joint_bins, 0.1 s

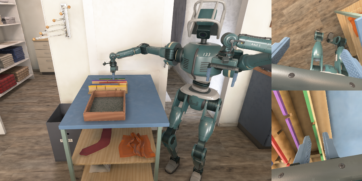R joints 95 108 -107 66 -85 77 7, 178 -742 69, 2 0 -100, -76 -65 -1, 26. L joints 132 54 -103 116 121 -98 62, 356 216 324, 0 0 -100, 0 -100 0, 110. Torso joints 398. Base. Camera 1282 389 650, -72 -56 -41, -62 79 1

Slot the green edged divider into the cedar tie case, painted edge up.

128 126 122 126 131 123 127 60 128 128 128 128 128 128 128 255 128 128 128 128
